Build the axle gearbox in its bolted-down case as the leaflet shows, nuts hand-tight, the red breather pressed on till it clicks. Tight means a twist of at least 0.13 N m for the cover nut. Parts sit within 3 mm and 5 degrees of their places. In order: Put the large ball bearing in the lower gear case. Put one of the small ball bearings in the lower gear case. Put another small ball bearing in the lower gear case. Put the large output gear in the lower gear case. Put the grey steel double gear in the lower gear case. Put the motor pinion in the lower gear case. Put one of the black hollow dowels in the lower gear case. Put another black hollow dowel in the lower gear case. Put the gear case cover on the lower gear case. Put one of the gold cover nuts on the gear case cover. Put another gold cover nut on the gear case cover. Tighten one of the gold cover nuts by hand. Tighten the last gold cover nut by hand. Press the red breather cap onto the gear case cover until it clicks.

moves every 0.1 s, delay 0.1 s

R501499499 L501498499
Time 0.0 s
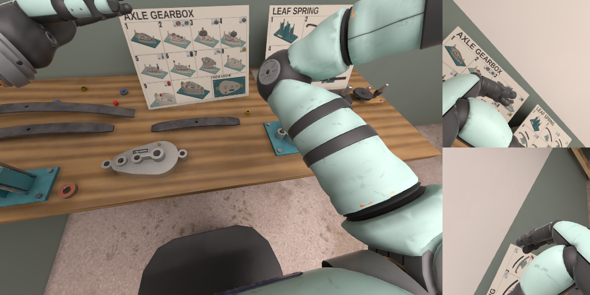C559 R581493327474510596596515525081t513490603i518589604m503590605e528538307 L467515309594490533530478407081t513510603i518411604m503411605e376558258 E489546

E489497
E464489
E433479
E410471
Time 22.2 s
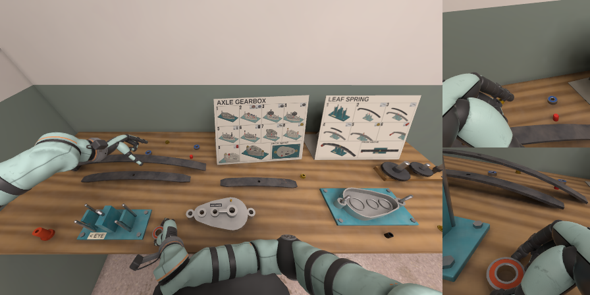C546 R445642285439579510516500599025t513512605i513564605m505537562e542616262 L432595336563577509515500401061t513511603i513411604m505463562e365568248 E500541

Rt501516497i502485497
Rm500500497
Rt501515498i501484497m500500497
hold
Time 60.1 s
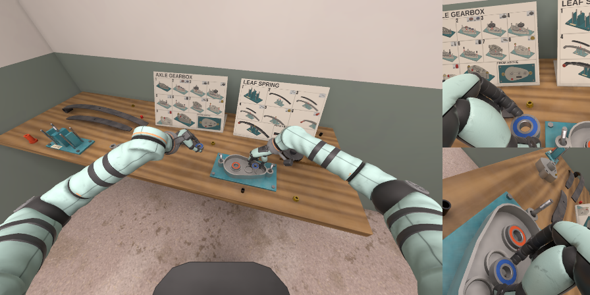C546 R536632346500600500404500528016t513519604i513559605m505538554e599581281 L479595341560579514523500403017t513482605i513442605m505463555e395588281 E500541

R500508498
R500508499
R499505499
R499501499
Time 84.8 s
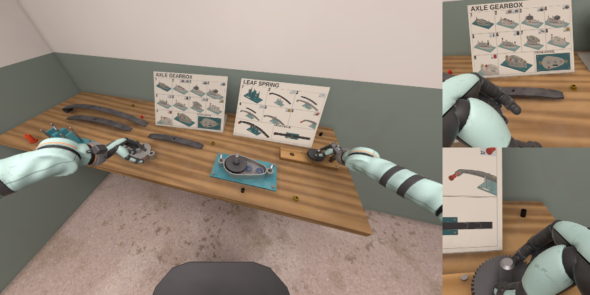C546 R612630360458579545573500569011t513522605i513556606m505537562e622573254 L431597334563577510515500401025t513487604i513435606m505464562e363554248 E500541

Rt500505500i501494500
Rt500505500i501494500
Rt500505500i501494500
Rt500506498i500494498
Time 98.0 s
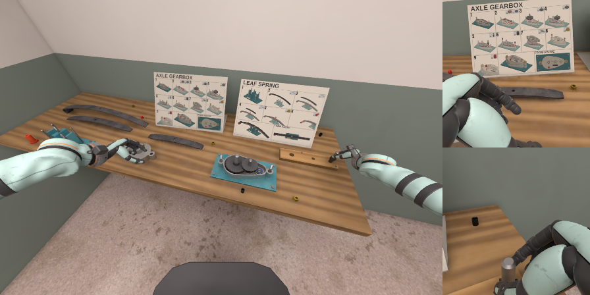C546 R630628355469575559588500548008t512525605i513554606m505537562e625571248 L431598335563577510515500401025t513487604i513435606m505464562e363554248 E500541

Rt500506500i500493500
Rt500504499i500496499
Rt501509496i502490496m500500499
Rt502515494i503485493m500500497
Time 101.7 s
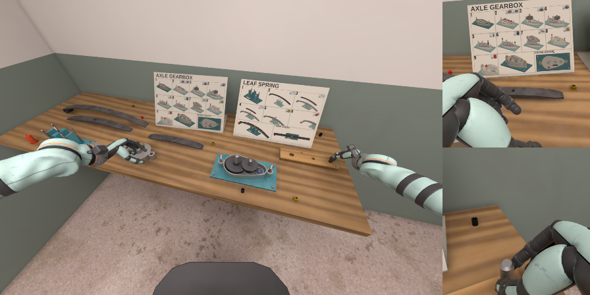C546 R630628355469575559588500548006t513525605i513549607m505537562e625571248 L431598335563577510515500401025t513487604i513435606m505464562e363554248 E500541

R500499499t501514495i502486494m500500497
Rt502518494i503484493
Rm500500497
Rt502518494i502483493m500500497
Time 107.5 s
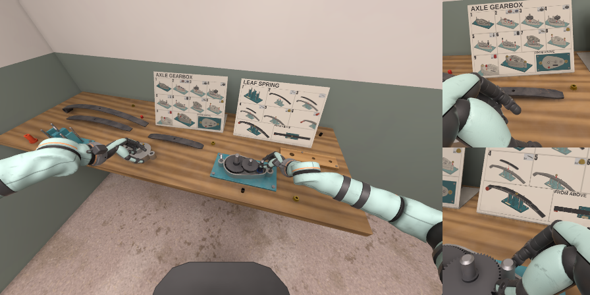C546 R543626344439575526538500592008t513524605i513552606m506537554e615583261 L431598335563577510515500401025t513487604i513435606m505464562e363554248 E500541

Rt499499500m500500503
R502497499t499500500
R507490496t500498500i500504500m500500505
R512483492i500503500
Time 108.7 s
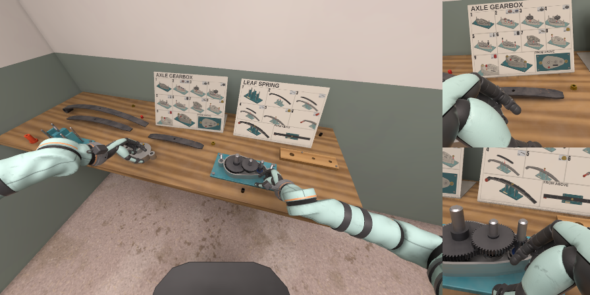C546 R531628321446578532551499586017t513519605i513560605m506536562e609597254 L431598335563577510515500401025t513487604i513435606m505464562e363554248 E500541

R489509490
hold
hold
hold
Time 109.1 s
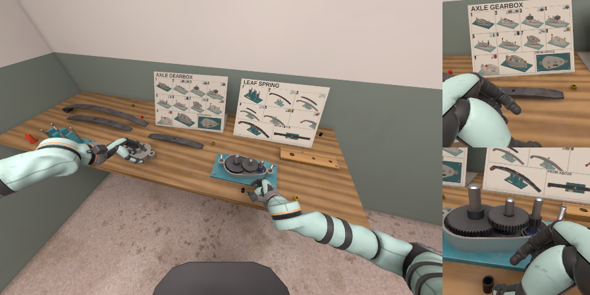C546 R527632318448579533553499585017t513519605i513560605m506536562e606601253 L431598335563577510515500401025t513487604i513435606m505464562e363554248 E500541

hold
R500500500t500501500
R498507503499500500500t500503500i500498500
R495514506t500509499i501493499m500500499
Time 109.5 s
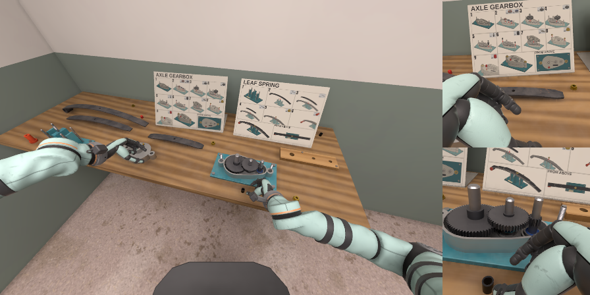C546 R527632318448579533552500585017t513519605i513560605m506536562e605602253 L431598335563577510515500401025t513487604i513435606m505464562e363554248 E500541

R492516506t500503500i500498500m499500501
R492514505t500498500
R493511504m500500501
R494508503t500497500i500501500
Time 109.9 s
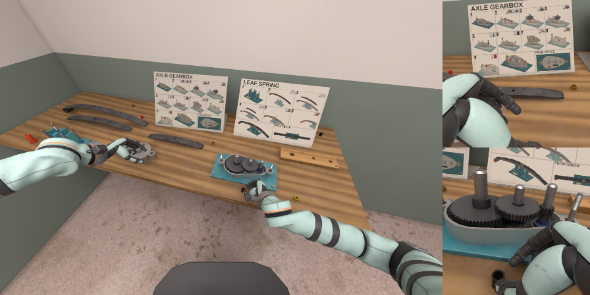C546 R524639321448579532553500585012t513522604i513557605m505536562e600605254 L431598335563577510515500401025t513487604i513435606m505464562e363554248 E500541

R497504501
Re500498503
hold
hold
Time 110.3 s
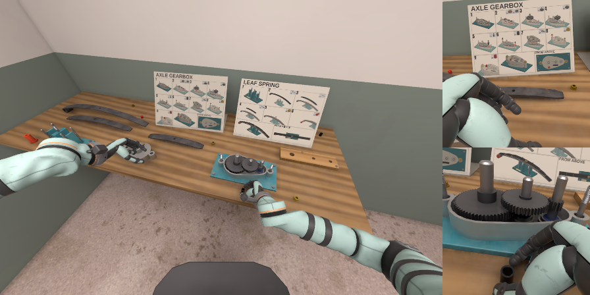C546 R522641322448579532552500585014t513520604i513558605m506536562e600605255 L431598335563577510515500401025t513487604i513435606m505464562e363554248 E500541

Rt500503500i500498500
Rt500505500i500496500
Rt500505500
Rt500504500i500496500
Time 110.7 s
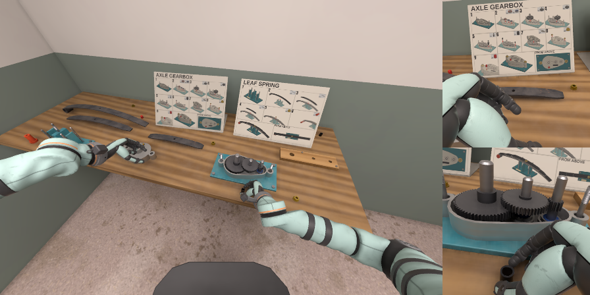C546 R522641322448579532552500585009t513524604i513555605m506536562e600605255 L431598335563577510515500401025t513487604i513435606m505464562e363554248 E500541

Rt500504500i500496500
Rt500504500i500496500
Rt500504500i500495500
Rt500501500i500498500
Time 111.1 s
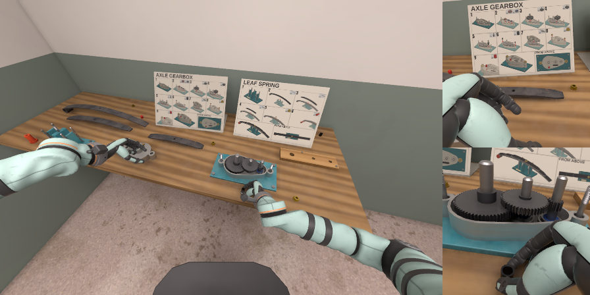C546 R522641322448579532552500585004t513527605i513552606m506536562e600605255 L431598335563577510515500401025t513487604i513435606m505464562e363554248 E500541

Rt500505498i501494498m500500499
Rt501510496i502490496m500500497
Rt501512496i502489496
Rt501512496i502489496m500500497
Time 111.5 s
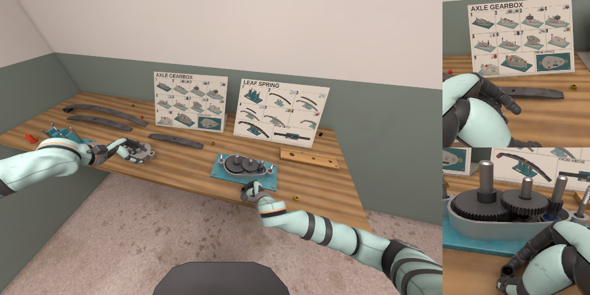C546 R522642322448579532552500585003t513528604i513550605m506536560e600605255 L431598335563577510515500401025t513487604i513435606m505464562e363554248 E500541

Rm500500497
hold
Rm500500497
R501497499
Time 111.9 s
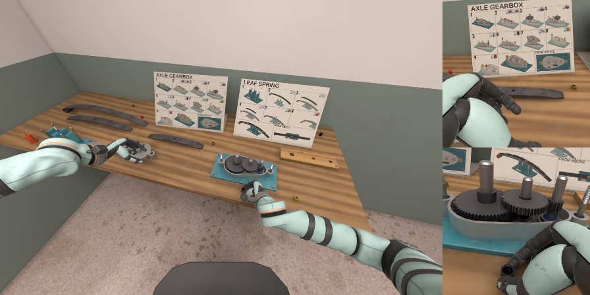C546 R522641322448579532552500585003t513528604i514550605m506537557e600605255 L431598335563577510515500401025t513487604i513435606m505464562e363554248 E500541

R501491500
R504482501m500500498
R514473505500498500500
R526466510e526471508
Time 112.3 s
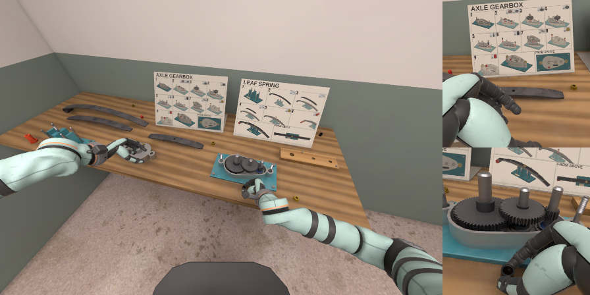C546 R525634323447579531552500586003t513528604i514550605m506537555e603602256 L431598335563577510515500401025t513487604i513435606m505464562e363554248 E500541

R535465515501498500500m500501498
R539466519501497500500
R541468522500496500500
R540473525500497500500
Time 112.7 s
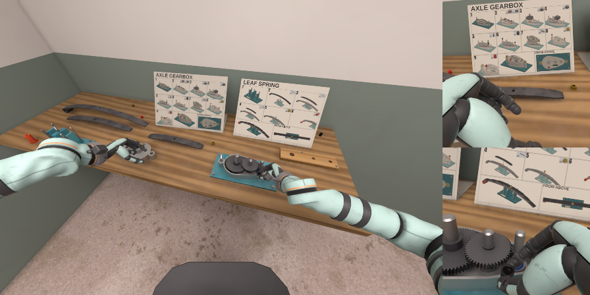C546 R541620331446579529548500588003t513528604i514550605m506538553e616584257 L431598335563577510515500401025t513487604i513435606m505464562e363554248 E500541

R535485527500497501500e516466500
R527496524e509478501
R516499514500499500500
hold
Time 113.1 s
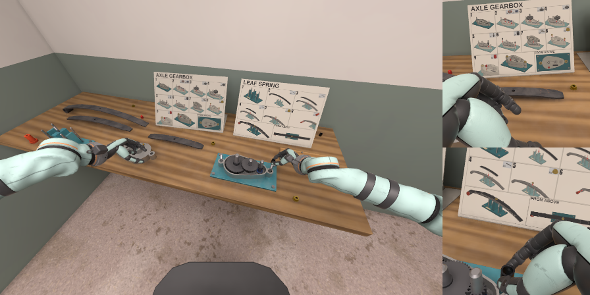C546 R553617341445579527545500589003t513528604i514550605m506538553e621574257 L431598335563577510515500401025t513487604i513435606m505464562e363554248 E500541

R501499499
hold
hold
R499500498498500500500
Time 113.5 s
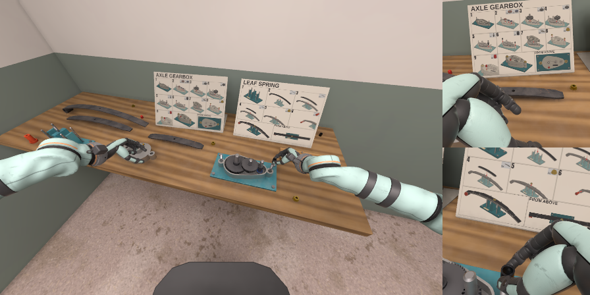C546 R553617341445579527545500589003t513528604i514550605m506538553e621574257 L431598335563577510515500401025t513487604i513435606m505464562e363554248 E500541

R499502498496500500500t502512496
R499503498496500500500
R499503498497500500500
R500504499498500500500
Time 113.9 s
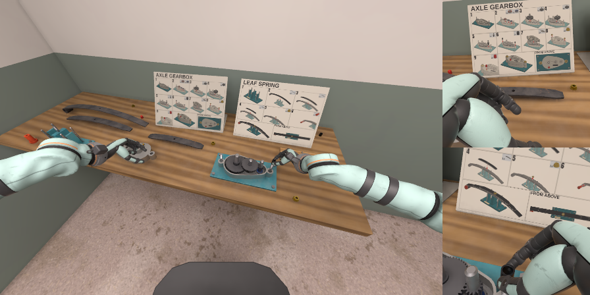C546 R553619340445580523545505589003t513528604i514550605m506538553e621573258 L431598335563577510515500401025t513487604i513435606m505464562e363554248 E500541

R500506499
R500510499
R500515498
R501516498
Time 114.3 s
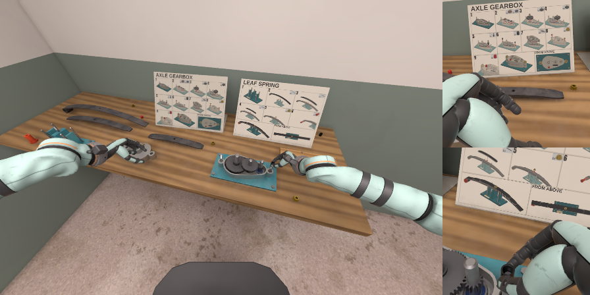C546 R553624340445580522545506589003t513529604i514551605m506538553e620576258 L431598335563577510515500401025t513487604i513435606m505464562e363554248 E500541

R501517499
R500517499t502511497
R500515499
R500508499
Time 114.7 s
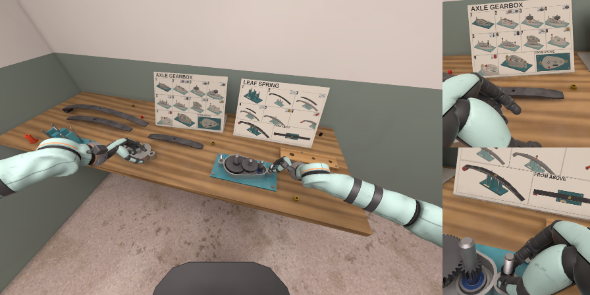C546 R553632340445580522545506589003t513529604i514551605m506538553e618581257 L431598335563577510515500401025t513487604i513435606m505464562e363554248 E500541

R500502499
hold
hold
R500499498500502500500t501505498i500494498
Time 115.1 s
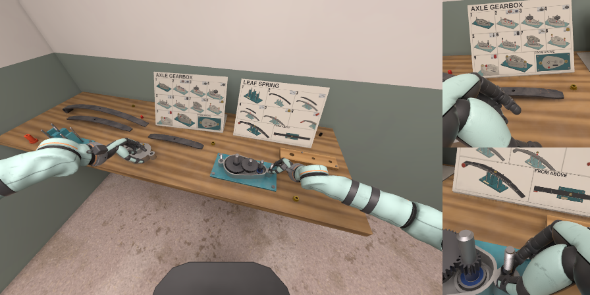C546 R553632340445580522545506589003t514529604i514551605m506538553e618582257 L431598335563577510515500401025t513487604i513435606m505464562e363554248 E500541

R500499498500504500500t500499500i500499500
R500499499500505500500i500501500
R500499499500504500500t500498500i501501500
R500499499500502500500t500498500i500502500
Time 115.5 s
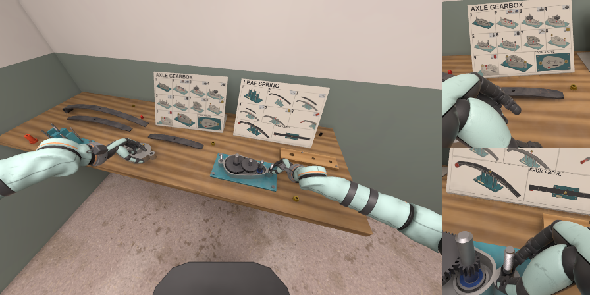C546 R553632340446580526550506586006t514527604i514552605m506538553e617584256 L431598335563577510515500401025t513487604i513435606m505464562e363554248 E500541

Rt500497500i500503500
R500498499i500503500
Ri500503500
R501497499t500499500m500500501
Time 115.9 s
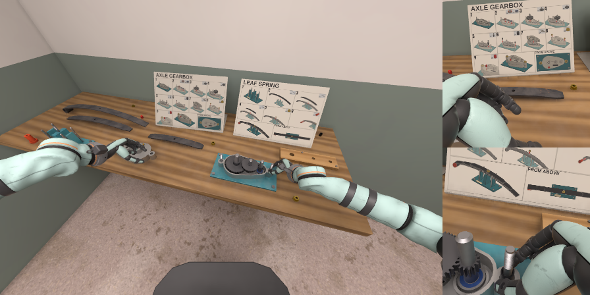C546 R553632340446580526551506586010t513524604i514555605m506538553e617584256 L431598335563577510515500401025t513487604i513435606m505464562e363554248 E500541

R506490496t499499500i499501500m500499505
R512480493501499500500t499498500m500498506e513480495
R517467491502494501500m500499506
R519456489503488501500m500500505
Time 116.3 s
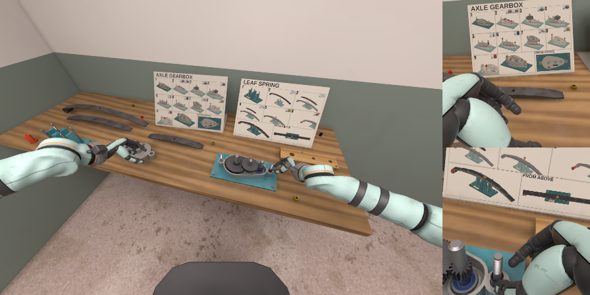C546 R557624337445580525547505588011t513523604i513556605m506536558e622575253 L431598334563577510515500401025t513487604i513435606m505464562e363554248 E500541

R519449488504484501500
R518447487504483502500
R516452489503485503500m499500501
R512462491502488502500
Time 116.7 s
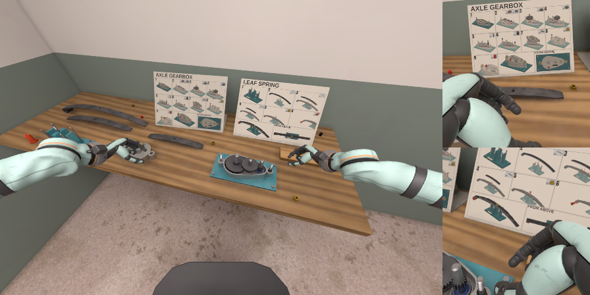C546 R565603332439577516526501597012t513522604i513556605m506536562e629550246 L431598335563577510515500401025t513487604i513435606m505464562e363554248 E500541

R507478495501493501500
hold
R500498499
R500498499
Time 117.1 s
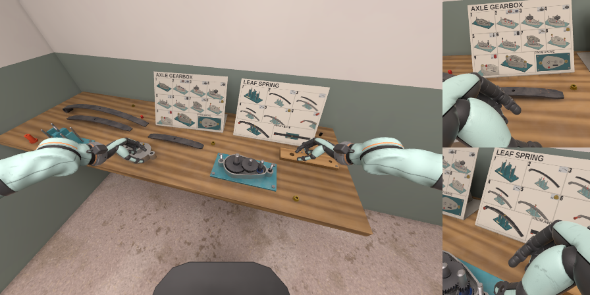C546 R566598331437577513520500598011t513522604i513556605m505536562e629543244 L431598335563577510515500401025t513487604i513435606m505464562e363554248 E500541

hold
hold
B504494500
B512483500
B520471500
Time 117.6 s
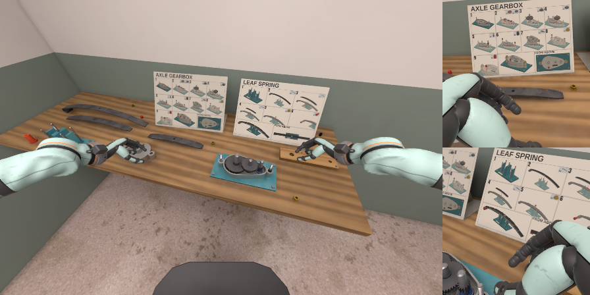C546 R567597331438577513520500598011t513522604i513556605m505536562e632544246 L431598335564576510515501401025t513487604i513435606m505464562e366554250 E500541

R508503504500500501500 B526462499
B530456499
B533452500
B532452500
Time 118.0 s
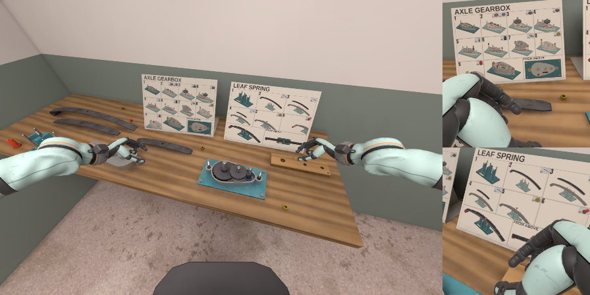C546 R567598331437576513520500598011t513522604i513556605m505536562e632543245 L431597335563577510515500401025t513487604i513435606m505464562e365554250 E500541

B530456499
B525463499
R496497497 B519472500
B511483500
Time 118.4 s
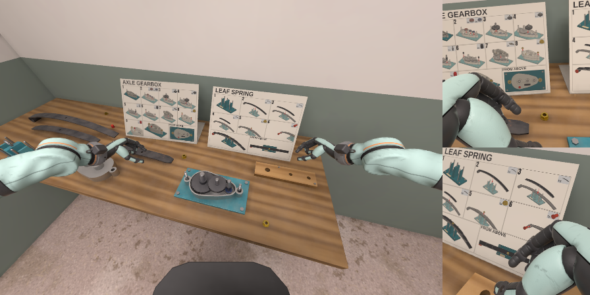C547 R566598330437576513520500598011t513522604i513556605m505536562e629543243 L430597334563577510515500401025t513487604i513435606m505464562e362553247 E500541

hold
hold
hold
hold
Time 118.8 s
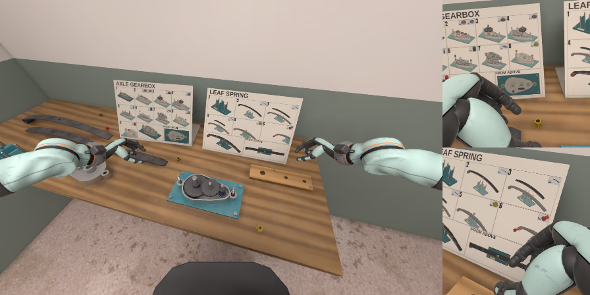C546 R566597331437577513520500598011t513522604i513556605m505536562e629543243 L430597334563577510515500401025t513487604i513435606m505464562e362553248 E500541

hold
hold
hold
hold
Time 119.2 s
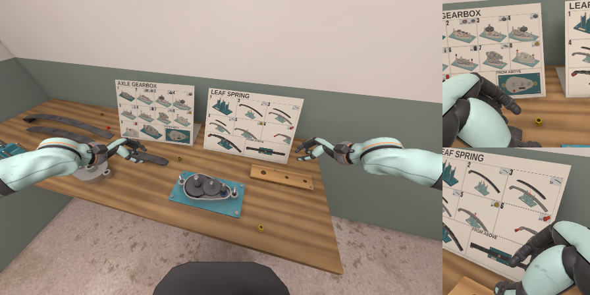C546 R566598331437577513520500598011t513522604i513556605m505536562e629543243 L431598335563577510515500401025t513487604i513435606m505464562e362554248 E500541

hold
hold
R511508511500506500500t500496500i500504500
R523518523500512501500
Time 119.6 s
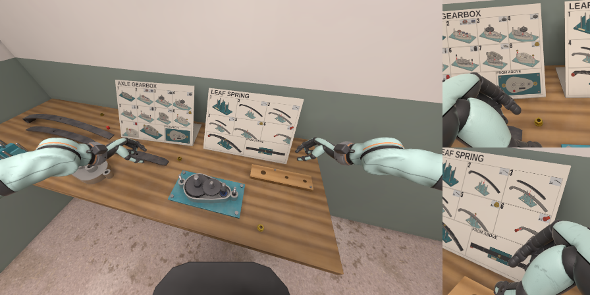C546 R567598332437577514521500598012t513522604i513557605m505536562e629545244 L431598335563577510515500401025t513487604i513435606m505464562e363554248 E500541

R531524530500515501500
R535526534501517500500
R535527536501519500500
R535528536501519500500
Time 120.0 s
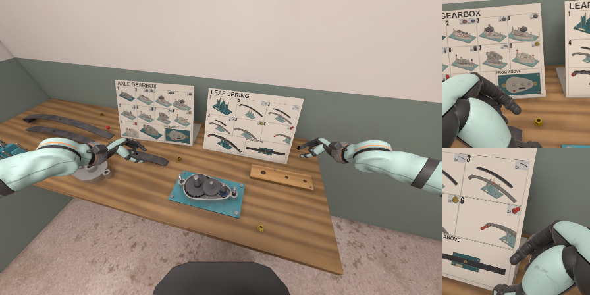C546 R581609346441576528543500590017t512518604i513560605m505536562e627558249 L431598335563577510515500401025t513487604i513435606m505464562e362554248 E500541

R536529536501519500500
R536529535501520500500
R535528535501520500500
R533527534501518500500
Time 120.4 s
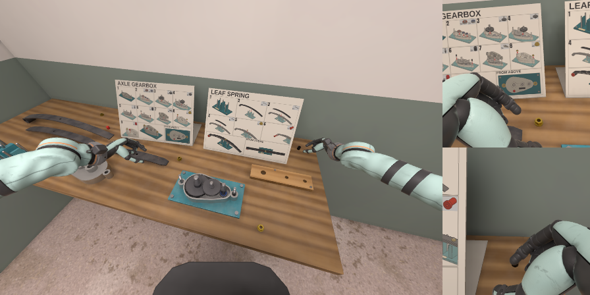C546 R597622362450575544566501575017t512518604i513560605m505536562e621573257 L431598335563577510515500401025t513487604i513435606m505464562e363554248 E500541

R528523529501515499500
R521517522501513499500
R512509511
R504501502501503499500
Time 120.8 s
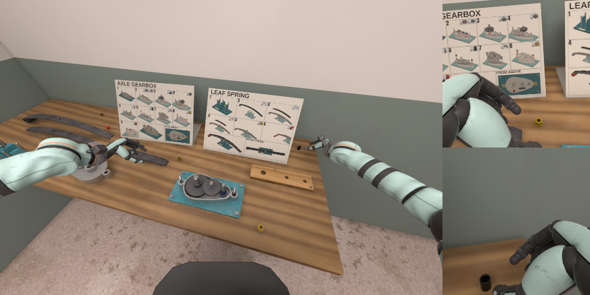C547 R609632373459574553580501560017t512518604i513560605m505536562e614580264 L431598334563577510515500401025t513487604i513435606m505464562e363554247 E500541

hold
hold
R500499500
hold
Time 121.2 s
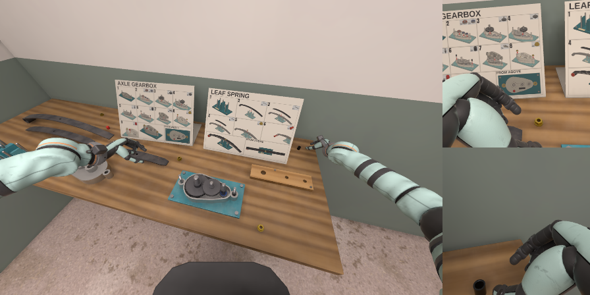C546 R609632374461574554581500559017t512518604i513560605m505536562e614581264 L431597334563577510515500401025t513487604i513435606m505464562e363554248 E500541

R496502502t500502500i500498500
R491508506t500506499i500494499m500500499
R488513509t500501500i500498500m500501500
R489515509t500505499i500495499m500501500
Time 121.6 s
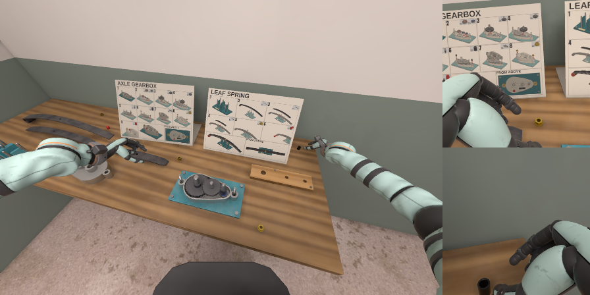C546 R607635376461574554581500559013t513521604i513557605m505536561e610584267 L431598334563577510515500401025t513487604i513435606m505464562e363554248 E500541

R491513509t500499501i499501501m500500501
R493510507
R495507504
Rt500499500i500501500
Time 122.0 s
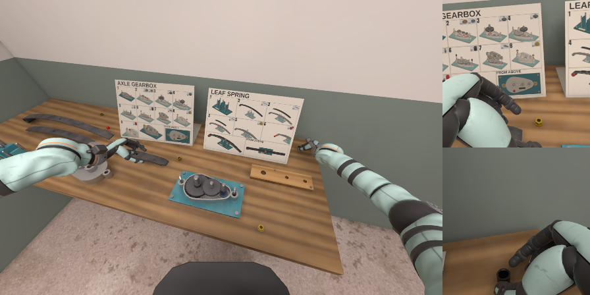C546 R603641380461574554581500559014t512521605i512558606m505536562e604587271 L431598334563577510515500401025t513487604i513435606m505464562e363554247 E500541

hold
hold
hold
Rt500505500i500493500
hold
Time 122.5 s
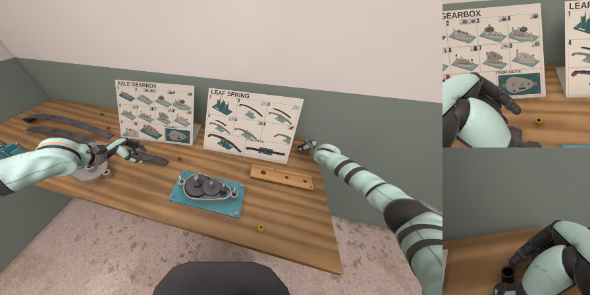C546 R603641380461574554581500559013t512521604i513558606m505536562e604587272 L431598334563577510515500401025t513487604i513435606m505464562e363554248 E500541

Rt500505500i500493499
Rt500504500i501492499
Rt500504500i501494500
Rt500501500i500499500
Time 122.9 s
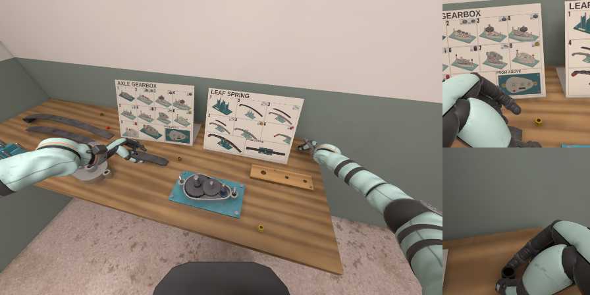C546 R603641380461574554581500559005t512526605i513550606m505536562e604587272 L431598334563577510515500401025t513487604i513435606m505464562e363554248 E500541

Rt501506498i501496498m500500499
Rt501510497i501491496m500500497
Rt501512496i502489496
Rm500500497
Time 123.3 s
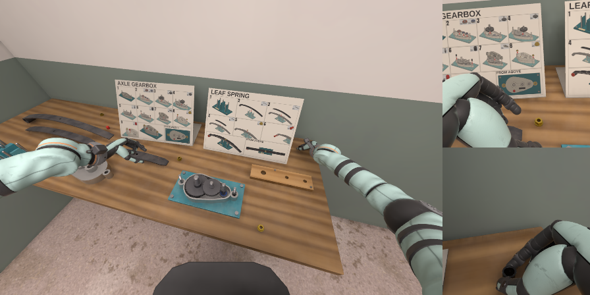C546 R603641380461574554581500559003t513527604i513549605m505536560e604587272 L431598334563577510515500401025t513487604i513435606m505464562e363554248 E500541

Rt501512496i502489496m500500497
hold
Rm500500497
hold
hold
